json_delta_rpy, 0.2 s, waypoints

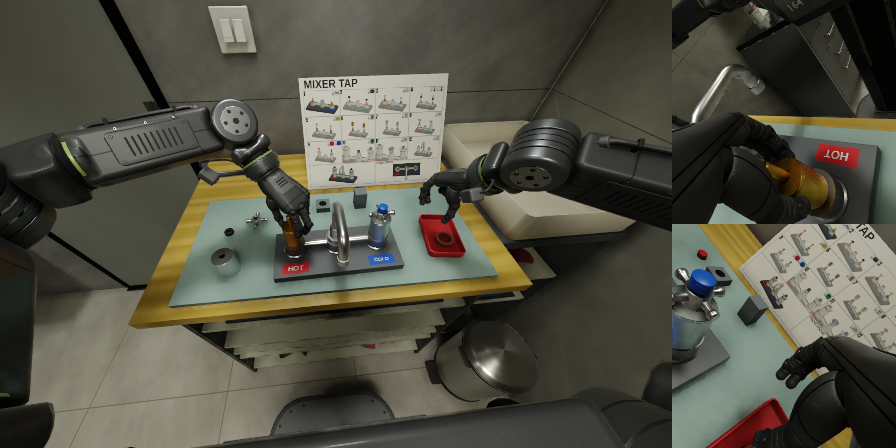R 450 -252 113, 0 0 -100, 96 29 0, 49, tips 12 8 105, 20 70 106, 6 70 105, -8 34 56, -18 33 50. L 436 51 103, 0 0 -100, 62 78 0, 32, tips 13 -16 105, 20 -61 105, 5 -60 105, -8 -34 55, -18 -33 50. Base. Head -6 48. Camera 132 -9 444, 67 -7 -74, -10 -99 0

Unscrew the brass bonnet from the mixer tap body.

{"right": {"position": {"x": 0.2, "y": 0.1, "z": -0.1}, "rotation": {"roll": -0.1, "pitch": 0.0, "yaw": 0.0}, "thumb": {"thumb_x": 0.3, "thumb_y": -0.6, "thumb_z": 0.0}, "index": {"index_x": -0.1, "index_y": -0.2, "index_z": 0.0}, "middle": {"middle_x": 0.0, "middle_y": 0.2, "middle_z": 0.0}, "ring": {"ring_x": 0.0, "ring_y": 0.1, "ring_z": -0.7}, "little": {"little_x": 0.3, "little_y": 0.5, "little_z": -0.3}}, "left": {"position": {"x": 0.0, "y": -0.6, "z": -0.5}, "rotation": {"roll": 0.5, "pitch": -0.1, "yaw": 20.0}, "grip": 0.20, "thumb": {"thumb_x": 0.0, "thumb_y": 1.5, "thumb_z": -0.1}, "index": {"index_x": 0.0, "index_y": 3.3, "index_z": 0.0}, "middle": {"middle_x": 0.0, "middle_y": 4.4, "middle_z": 0.1}, "ring": {"ring_x": -0.3, "ring_y": 0.8, "ring_z": -0.6}, "little": {"little_x": 0.9, "little_y": -0.1, "little_z": 0.0}}}
